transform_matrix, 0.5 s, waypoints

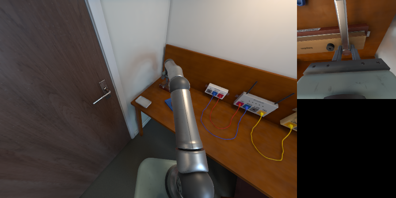R 796 40 840, 22 -13 -97, 53 85 1, 28. Camera 8 158 1459, 66 7 -75, 10 -99 0
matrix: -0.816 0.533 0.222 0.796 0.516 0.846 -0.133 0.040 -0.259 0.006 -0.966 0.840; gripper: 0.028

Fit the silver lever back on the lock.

matrix: -0.819 0.533 0.211 0.796 0.516 0.846 -0.131 0.040 -0.249 0.002 -0.969 0.823; gripper: 0.000
